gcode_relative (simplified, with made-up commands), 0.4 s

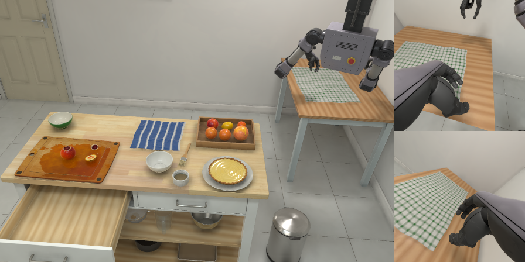R 522 -160 293, -3 9 -100, 82 58 3, 47, tips 15 17 125, 23 78 126, 5 79 125, -11 40 66, -27 37 59. L 297 213 292, -52 -25 -82, -78 52 34, 44, tips 15 -17 124, 23 -76 125, 5 -76 125, -11 -40 66, -27 -38 60. Base. Camera -2305 -168 1452, 71 39 -58, 49 -87 2

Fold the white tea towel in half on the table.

T1 G91 G1 X-8.4 Y-8.5 Z-73.7 A0.0 B0.0 C0.3 S43.7
T1 M100 (thumb) 0.0 0.4 0.0
T1 M100 (index) -0.2 -1.3 0.0
T1 M100 (middle) 0.0 -1.7 -0.5
T1 M100 (ring) 0.0 0.0 -0.3
T2 G91 G1 X-4.7 Y-4.0 Z-73.6 A1.6 B-6.7 C12.8 S44.0
